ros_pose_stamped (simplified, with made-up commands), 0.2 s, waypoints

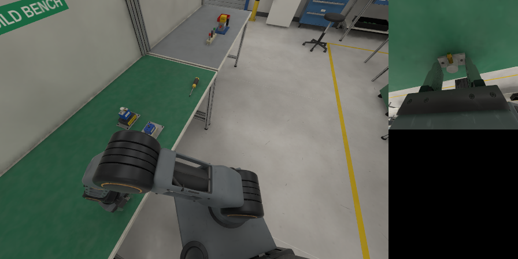R 195 421 23, -7 -7 -100, 69 -73 0, 48. Base. Camera 9 149 737, 55 -15 -82, -26 -97 0
pose: {position: {x: 0.1950, y: 0.4208, z: 0.0234}, orientation: {x: 0.928, y: 0.369, z: -0.044, w: 0.018}}
gripper: {position: 0.0485}
base: {forward: 0.0000, left: 0.0000, turn_left: 0.000}

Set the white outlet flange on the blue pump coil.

pose: {position: {x: 0.1950, y: 0.4204, z: 0.0232}, orientation: {x: 0.928, y: 0.369, z: -0.043, w: 0.017}}
gripper: {position: 0.0085}
